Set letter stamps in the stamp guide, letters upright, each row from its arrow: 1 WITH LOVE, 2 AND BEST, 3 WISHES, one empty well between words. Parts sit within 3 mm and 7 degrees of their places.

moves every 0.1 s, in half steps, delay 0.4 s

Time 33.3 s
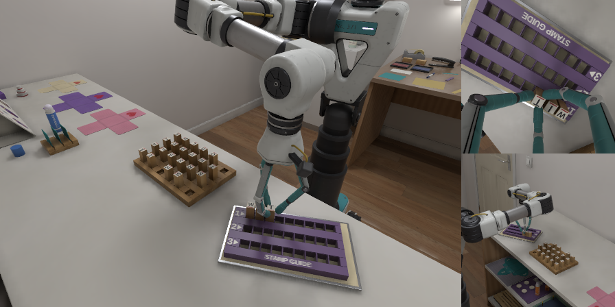C534 R524606353499600502402498520017t500486699i513507699m486509699e481517431

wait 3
Ri495499499m506499499
Rt500501500i498500500m502500500
Rt500499500i501500500m499500500
Rt500498500i501500500m499500500
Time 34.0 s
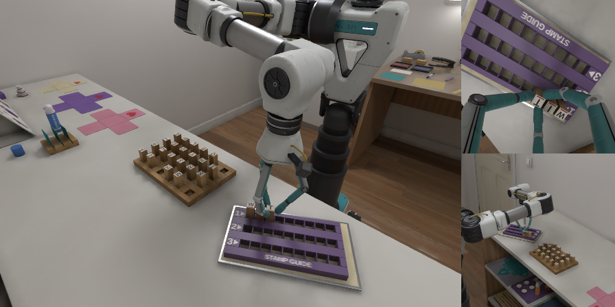C534 R523606353499600502402498520017t500486699i513507699m486508699e481517431

Rt500497500i501501500m498501500
Rt500497500i502502500m498502500
hold
Rt500498500i502501499m500500499
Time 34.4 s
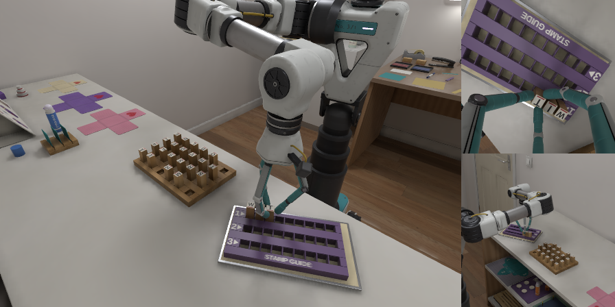C534 R523606353499600502402498520020t500485699i514507700m485509700e481517431

R504494501t500498500
R501476503502498501500i501501500
R499456504502494501500m499500500
R486446510500482500500
R472450520500466500500
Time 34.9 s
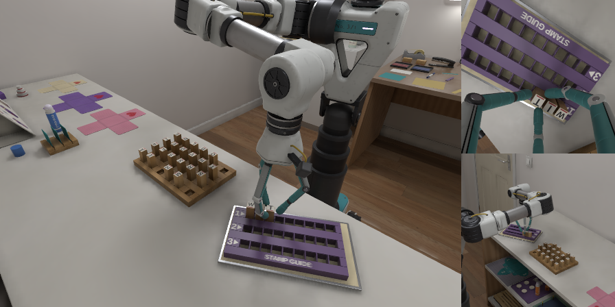C534 R523606353499600502402498520025t500482699i516509699m483510699e481517431

R456466529500454500500
R448480533501444498500
R443492535501440498500
R441496536501434498500e465508551
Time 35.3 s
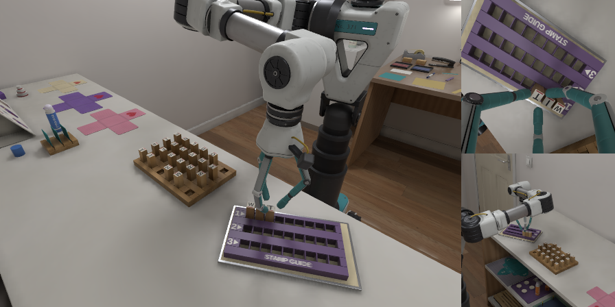C534 R522600354499600502401498514027t500481699i517510700m483510699e480514434

R441498536501430498500e467508550
R441498536501428498500e469506551
R441498536500424500500e473506548
R441498536500422500500
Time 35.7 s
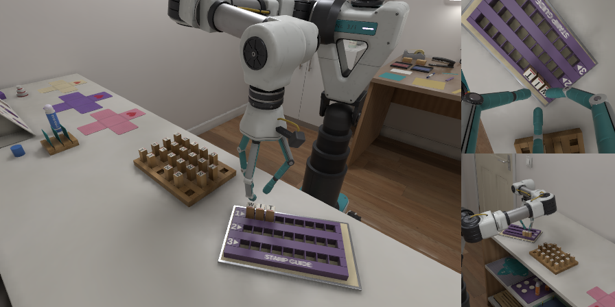C534 R513597359499600502402499482027t500481699i517510700m483510699e474514442

R442498537500420500500
R442498537503418499500
R442498537503418499500
R441498534500418500500
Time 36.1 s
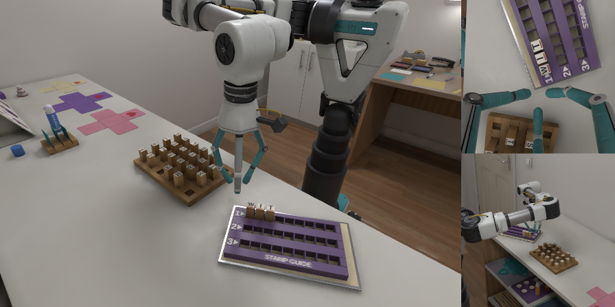C534 R502597365499600501418500443027t500481699i517510700m483510699e469515451

R441498534500418500500e481510548
R441496536500418500500e483506549
R442496537500418500500e485504550
R442496537500420500500
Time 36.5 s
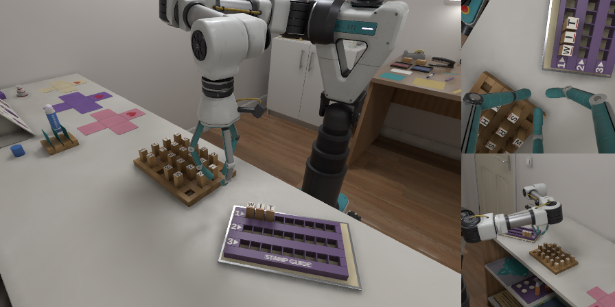C534 R492597371500600501452501412027t500481699i517510700m483510699e465517459

R442498537500422500500
R442500537500426500500
R441500536500428500500
R441498534500432500500
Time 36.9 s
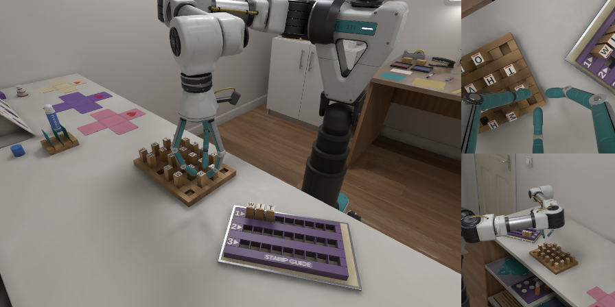C534 R483597377500600501492501400027t500481699i517510700m483510699e463518466

R441500534500436500500
R443506535500442500500e493506538
R451518531500450500500
R461526527500460500500
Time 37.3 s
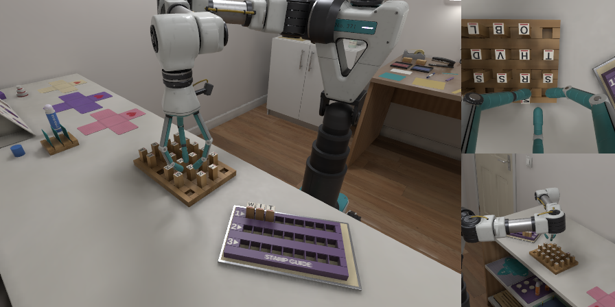C534 R473597383500600500535500406027t500481699i517510700m483510699e461520474

R475522517499474502500
hold
hold
hold
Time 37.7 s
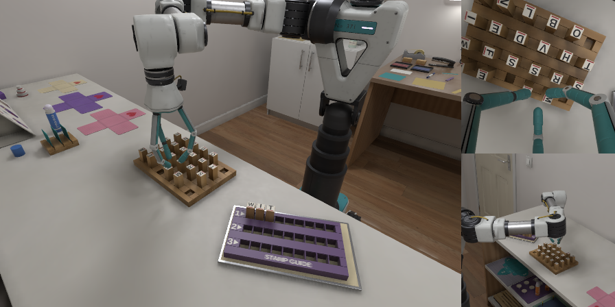C534 R462599389501600500567500426027t500481699i517510700m483510699e459521481

hold
R504508501
R504520499
R503526499
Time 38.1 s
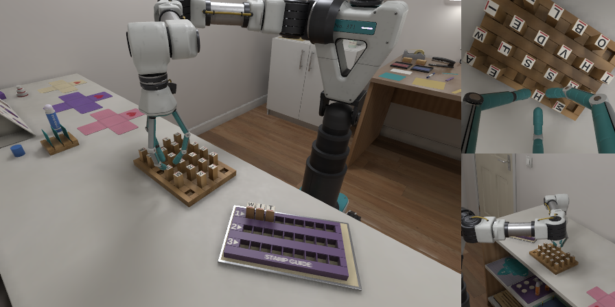C534 R460602390500600500573500432027t500481699i517510700m483510699e459522482

R503524499
R502516501
hold
hold
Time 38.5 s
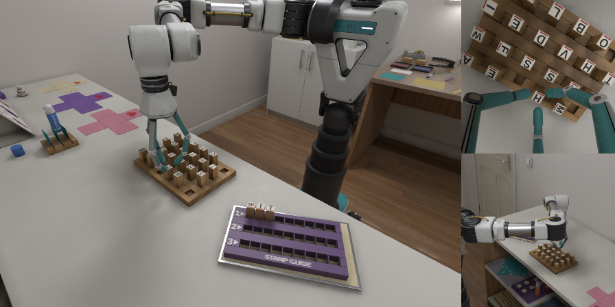C534 R460604390500600500573500432027t500481699i517510700m483510699e459524482

hold
hold
Rt500504501i496497500m503498501
hold
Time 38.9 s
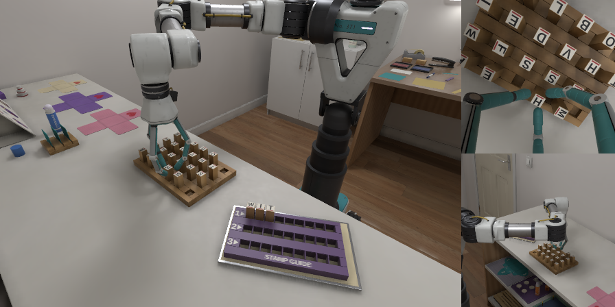C534 R460607390500600500573500432027t500481699i517510700m483510699e459525482

Rt500505500i495497500m504498500
Rt500506500i495498500m505497500
Rt500506500i499500500m501500500
Rt500503499i495497498m506497498
Rt500502498i493496497m508496497
Ri492496497
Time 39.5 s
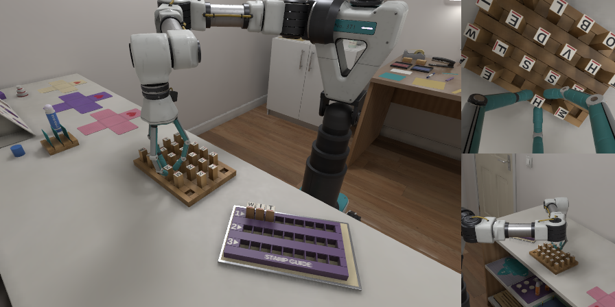C534 R460607390500600500573500432019t500485700i514508700m485508700e459525482

R504482499i493498498m507498498
R504458499500504500500m506499498
R505432498500514500500i493499498
R510420495500530500500e503468499
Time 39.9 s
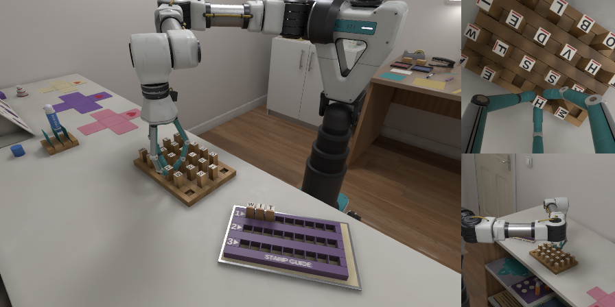C534 R460607390500600500573500432015t500488699i513506700m486507700e459525482

R525426490500546500500e504466489
R546442478503558499500e506470477
R562462469503564499500m507499498e508480460
R571478461502570501500e509486457
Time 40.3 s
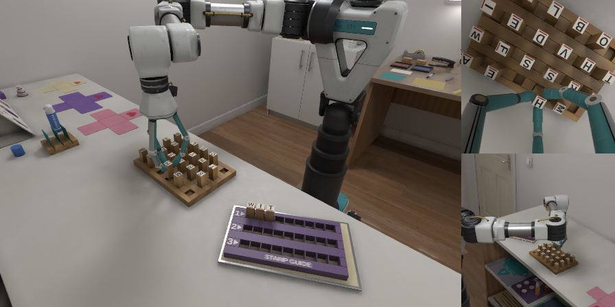C534 R460600390500600500570500429016t500488699i513507700m486507700e459521482

R576490459500574500500t500501500e510490455
R578496460500578500500i493499498e511492451
R580498460500582500500e513488452
R578498460500584500500
